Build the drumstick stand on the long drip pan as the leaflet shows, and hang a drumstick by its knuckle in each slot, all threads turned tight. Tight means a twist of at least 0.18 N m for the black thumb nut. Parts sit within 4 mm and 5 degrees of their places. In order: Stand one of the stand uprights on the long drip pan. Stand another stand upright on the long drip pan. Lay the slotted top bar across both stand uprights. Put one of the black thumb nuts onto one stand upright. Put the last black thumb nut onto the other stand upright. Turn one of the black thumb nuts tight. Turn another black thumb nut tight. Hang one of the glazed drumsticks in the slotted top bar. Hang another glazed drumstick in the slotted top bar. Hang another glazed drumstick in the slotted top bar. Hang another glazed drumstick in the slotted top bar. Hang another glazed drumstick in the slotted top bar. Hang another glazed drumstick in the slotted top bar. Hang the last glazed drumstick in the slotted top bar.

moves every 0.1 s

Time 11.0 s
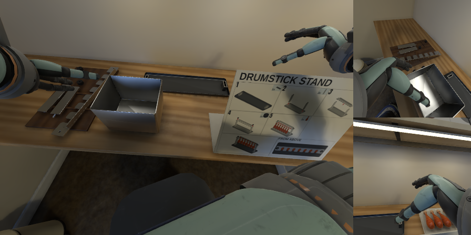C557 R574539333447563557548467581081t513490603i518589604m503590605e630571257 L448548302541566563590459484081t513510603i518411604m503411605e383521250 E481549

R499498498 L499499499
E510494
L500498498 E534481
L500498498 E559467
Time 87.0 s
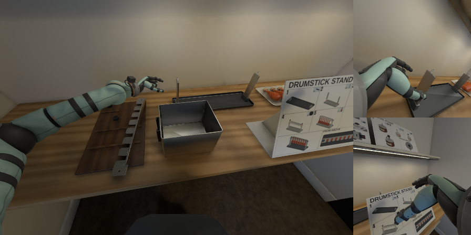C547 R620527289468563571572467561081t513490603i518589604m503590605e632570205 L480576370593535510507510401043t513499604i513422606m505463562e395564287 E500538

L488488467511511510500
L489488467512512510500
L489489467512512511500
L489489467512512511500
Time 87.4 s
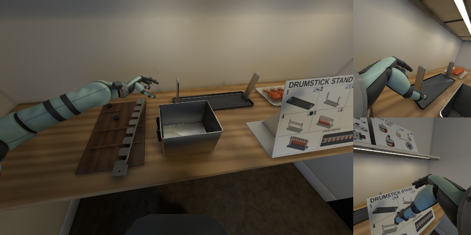C547 R620527289468563571572467561081t513490603i518589604m503590605e632570206 L475572358588547504491525404044t513499604i513422606m505463562e386562279 E500538

L489489468512512510500
L489489468512512510500
L489489468512512510500
L489489468512512510500
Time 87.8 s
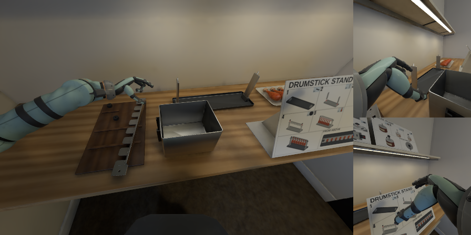C547 R620527289468563571572467561081t513490603i518589604m503590605e632570206 L470568343579562499468540414044t513499604i513422606m505463562e379562271 E500538

L489489468511512511500
L488489469511512511500
L488492472511512510500
L488496477511512510500
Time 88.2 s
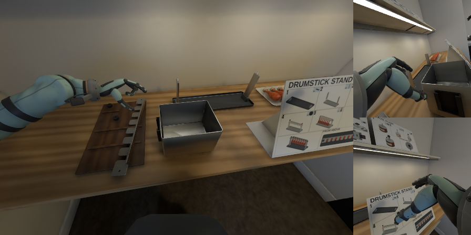C547 R620527289468563571572467561081t513490603i518589604m503590605e632570206 L464565330567574498447546429044t513499604i513422606m505463562e374560263 E500538

L488499483510513510500
L488503488509513510500
L488508494509514510500
L487512500509514511500
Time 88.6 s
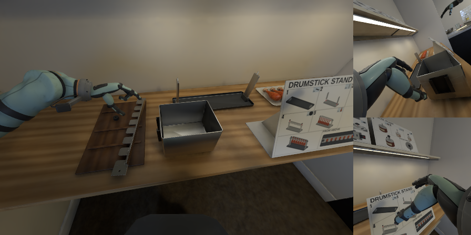C547 R620527289468563571572467561081t513490603i518589604m503590605e632570206 L459568326554584498428545448044t513499604i513422606m505463562e374562262 E500538

L487516506508514511500
L487520511506514510500
L487524516506514511500
L486527520506515511500
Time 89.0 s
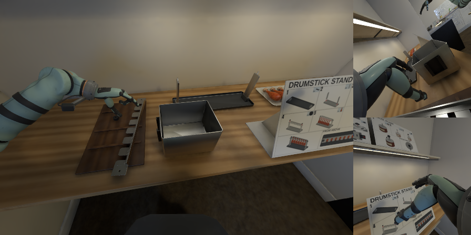C547 R620527289469563571572467561081t513490603i518589604m503590605e632570206 L453579332540592496412537470044t513499604i513422606m505463562e378566268 E500538

L486528522506515511500
L487527523506514511500
L489524520505512510500
L491519515504509509500
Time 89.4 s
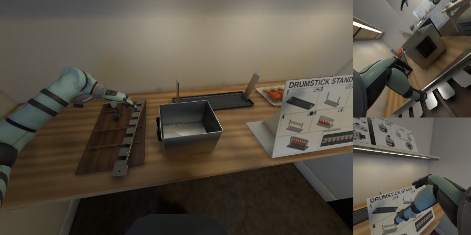C547 R620527289469563571572467561081t513490603i518589604m503590605e632570205 L447591341525597496404525492044t513499604i513422606m505463562e386569277 E500538

L494512509503506506500
L497505504502503503500
L498501501
hold
hold
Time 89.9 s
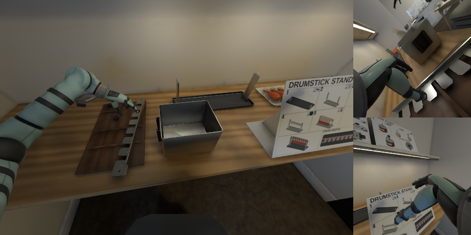C547 R620527289469563571572467561081t513490603i518589604m503590605e632570206 L445594344521598497402521496044t513499604i513422606m505463562e389569280 E500538

hold
Lm500500501
Lt500503500i501497500m499499510
Lt500507500i503492500m499491527
Lt500509499i504490499m498467539
Lt500508499i504492499m499450533
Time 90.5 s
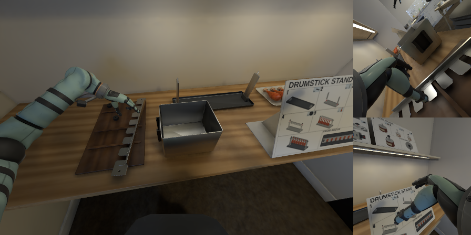C547 R620527289469563571572467561081t513490603i518589604m503590605e632570206 L445594344521598498402521496058t513505604i515415605m504456588e389569280 E500538

Lt500505499m499461518
Lm500476502
Lm500489499
hold
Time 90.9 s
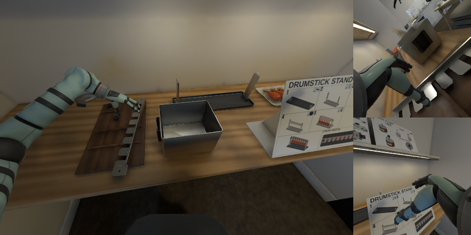C547 R620527289469563571572467561081t513490603i518589604m503590605e632570206 L445594344521598498402521496081t513510603i518412605m504414605e389569280 E500538

L500500499t500495501i500506500m500505500
L500503499t500490501i500510500
L499508499t500495501i500506501m500501500
L499513499t500487501i500504501m500502500
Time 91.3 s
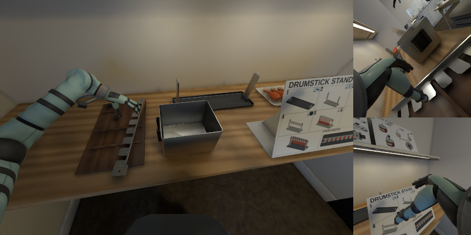C547 R620527289469563571572467561081t513490603i518589604m503590605e632570206 L445596344521598498402521496071t513503605i517421605m504418605e389570280 E500538

L500517499t500498500i500502500m500503500
L500518498t500497500
L500518498i500498500m500501500
L500517499t500486500i500507501m500505500
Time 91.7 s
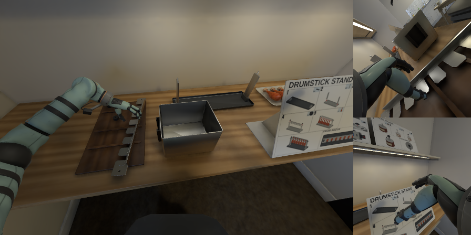C547 R620527289469563571572467561081t513490603i518589604m503590605e632570206 L445603343521598497402521496065t513499605i517423606m504420605e390574279 E500538

L500515499t499500500i501500500m500502500
L499514499t500494500i500505500m500503500
L499510499t500507499i500497499m499500500
Lm499500500
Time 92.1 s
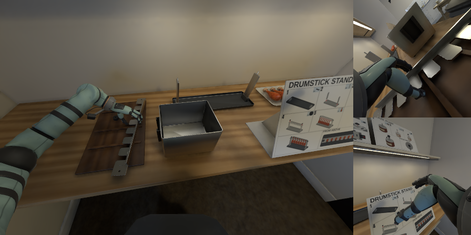C547 R620527289469563571572467561081t513490603i518589604m503590605e632570206 L446610344521598498402521496057t513494605i518425606m503423605e391578278 E500538

Lt500506499m500499500
Lt500496500i500503500m500505500
L499502499500500500500i500504500
Lt500495500i500504500
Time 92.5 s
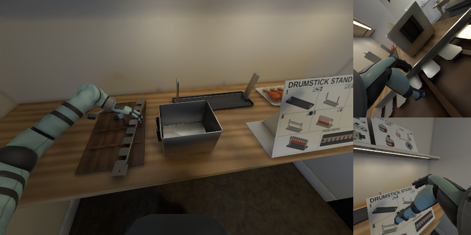C547 R620527289468563571572467561081t513490603i518589604m503590605e632570206 L445610344520598498402520496056t513494604i518426606m503426605e390577279 E500538

L499501499t500495500i500504500m500505500
Li500504500m501500500
Lt500495500i500504500
Lt500495500i500501500m500498500
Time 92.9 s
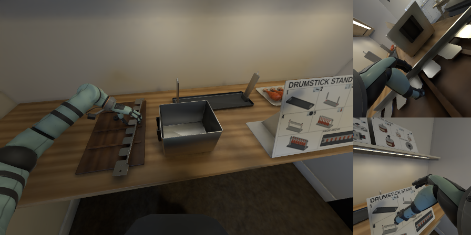C547 R620527289469563571572467561081t513490603i518589604m503590605e632570206 L445610344520598498402520496052t513492604i517429605m504427605e391577279 E500538

Li500499500
Lt500494500i500504500m500502500
Lt501481498i500513499m500507499
Lt502469493i500521496m500511498
Lt503466491i500523496m500511498
Lt503465490i499524495m500512498
hold
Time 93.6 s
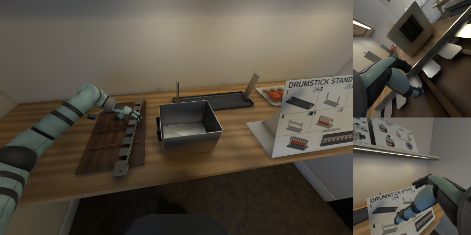C547 R620527289469563571572467561081t513490603i518589604m503590605e632570206 L445610344520598498402520496046t513489604i517431605m503430605e391577278 E500538

Li499524495
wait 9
L500497499
L500493499
L500485499
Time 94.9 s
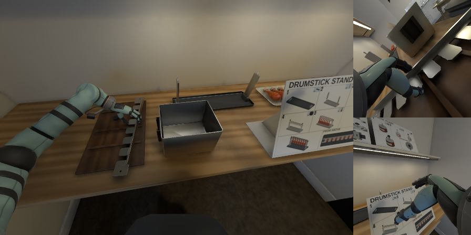C547 R620527289469563571572467561081t513490603i518589604m503590605e632570206 L445610343520598497402520496046t513489604i517431605m503430605e390577278 E500538

L500477499
L500469498
L501463497500498499500
L503461494500494499500e490479498
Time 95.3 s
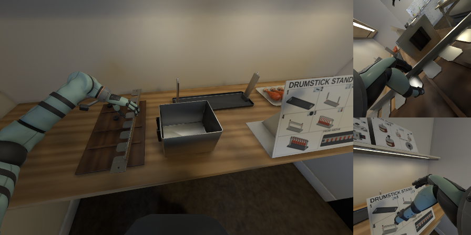C547 R620527289469563571572467561081t513490603i518589604m503590605e632570205 L446595343521598498402521494046t512489604i517431605m503430605e388571279 E500538

L506462489499490500500
L508462484499486500500
L509462481499483499500
L510463479499481499500
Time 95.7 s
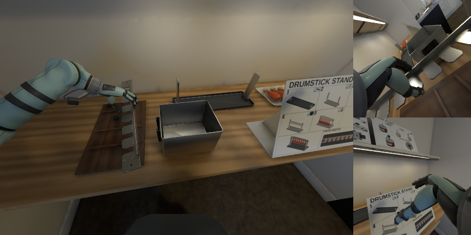C547 R620527288469563571572467561081t513490603i518589604m503590605e632570205 L449581337520598501405520475046t512489604i517431605m503430605e381562273 E500538

L511463479499481499500
L512465482499481499500
L513468486498481499500
L514470491498481499500
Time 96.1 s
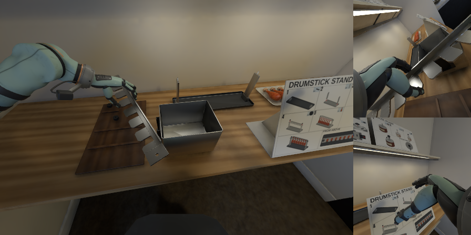C547 R620527289469563571572467561081t513490603i518589604m503590605e632570206 L455567330520598506417520448046t512489604i517431605m503430605e377550268 E500538

L515473496499482499500
L516477500499482499500
L517480504499481499500
L518484510499481500500
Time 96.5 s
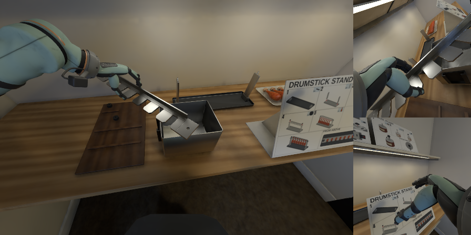C547 R620527289469563571572467561081t513490603i518589604m503590605e632570206 L463556331517598510438519424046t512489604i517431605m503430605e380541272 E500538

L520487514499481500500
L521491519499481500500
L522494523500481500500
L523495526500481500500
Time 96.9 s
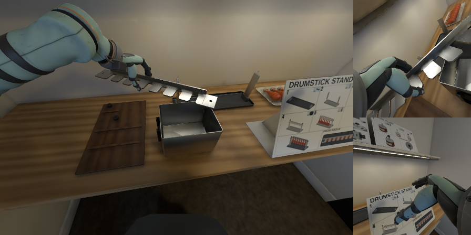C547 R620527289469563571572467561081t513490603i518589604m503590605e632570206 L472554341513598513462517409046t512489604i517431605m503430605e390536283 E500538

L523496527499481500500
L523497527499481500500
L522497527500481501500
L522497527500481501500
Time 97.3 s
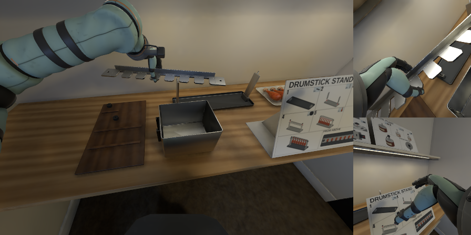C547 R620527289469563571572467561081t513490603i518589604m503590605e632570205 L482553354508599514490515402046t512489604i517431605m503430605e407531293 E500538

L522497528500481500500
L523497528499481500500
L522497527499481500500
L519498524500483500500
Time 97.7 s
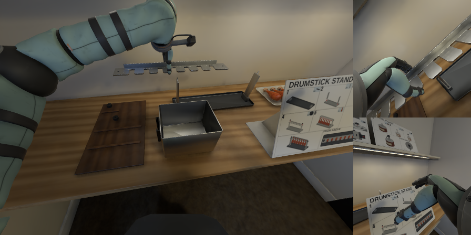C547 R620527288469563571572467561081t513490603i518589604m503590605e631570205 L492552366504599513518512402046t513489604i517431605m503430605e428527300 E500538

L516498519500486501500
L510498512500491501500
L504499505501495500500
L500499501
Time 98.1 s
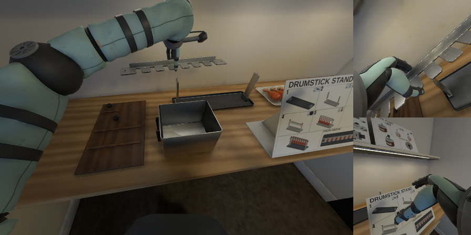C547 R620527288469563571572467561081t513490603i518589604m503590605e631570205 L496552371502599513530512405046t513489604i517431605m503430605e441526301 E500538

hold
hold
hold
B501499499
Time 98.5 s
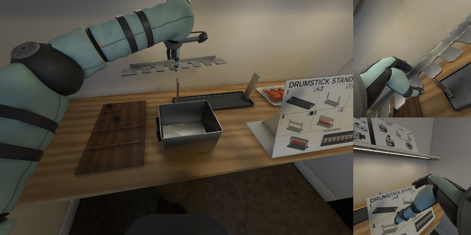C547 R620527288469563571572467561081t513490603i518589604m503590605e632570205 L496552372502599514530513405046t512489604i517431605m503430605e441526301 E500538

B506493492
B515482479
B524470467
B530463459
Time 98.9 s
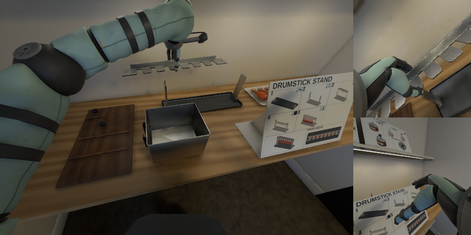C546 R620526289469563571572466561081t513490603i518589604m503590605e634570207 L497552373503599514530513405046t512489604i517431605m503430605e445526303 E500538

B531462458
B528466463
B520476473
B509489487
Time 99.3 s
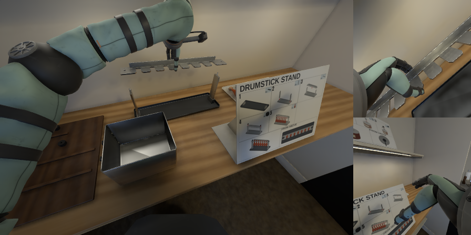C547 R619528288468563571572468561081t513490603i518589604m503590605e628569203 L495553371501599513530513405046t513489604i517431605m503430605e437525297 E500538

hold
hold
hold
hold
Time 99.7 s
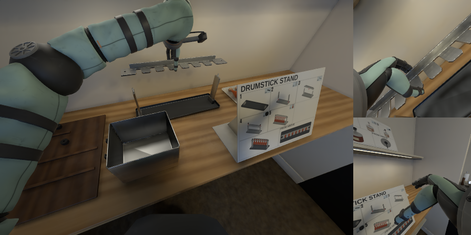C546 R620526289469563571572467561081t513490603i518589604m503590605e633570206 L496552372502599514530513405046t513489604i517431605m503430605e442526302 E500538

hold
hold
hold
hold
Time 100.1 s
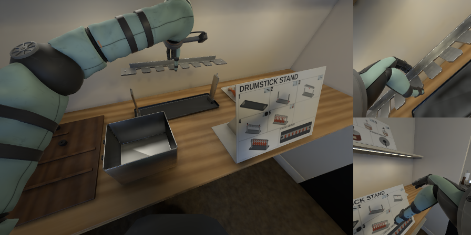C547 R620527288468563571572467561081t513490603i518589604m503590605e631570205 L496552372501599514530513405046t513489604i517431605m503430605e441526300 E500538

hold
hold
hold
hold
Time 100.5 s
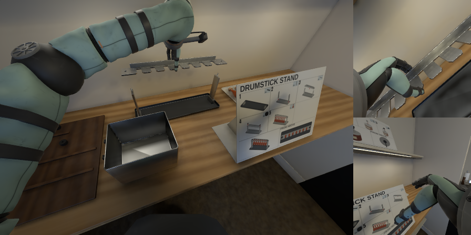C547 R620527288468563571572467561081t513490603i518589604m503590605e631570205 L496552372502599514530513405046t512489604i517431605m503430605e441526301 E500538

hold
hold
L498505497499500500500
L498514497498499500500
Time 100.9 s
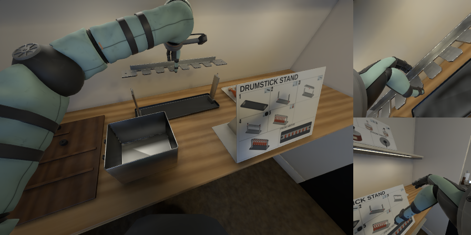C547 R620527288469563571572467561081t513490603i518589604m503590605e632570205 L496554371501599513530512405046t512489604i517431605m503430605e441527301 E500538

L499515498t502465489m501511498
L499512499
L499506498
hold
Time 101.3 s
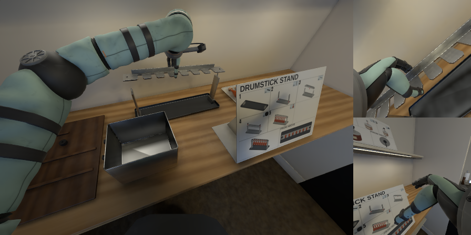C547 R620527288468563571572467561081t513490603i518589604m503590605e631570205 L496560371501599512531511405046t511489604i518431605m504430605e441529301 E500538

hold
hold
hold
L499500499
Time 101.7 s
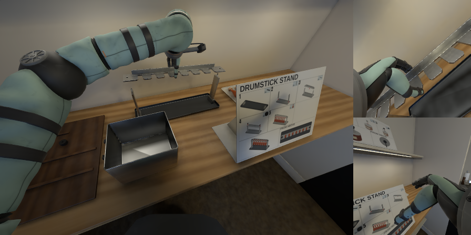C547 R620527288468563571572467561081t513490603i518589604m503590605e631570205 L496560371501599512531511405046t511489604i518431605m504430605e440529302 E500538

L499503498
L500507497501499499500
L500510497t505466490
L500510497501499500500
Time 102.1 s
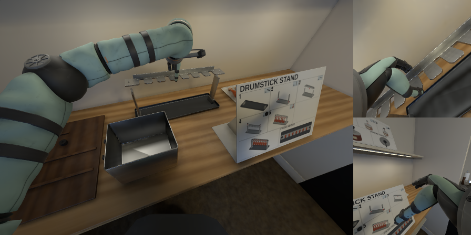C547 R620527288468563571572467561081t513490603i518589604m503590605e631570205 L496563371502599513532511406046t511489604i518431605m504430605e440531302 E500538

L499508498
L499505499500499500500
L498503500
L498501502
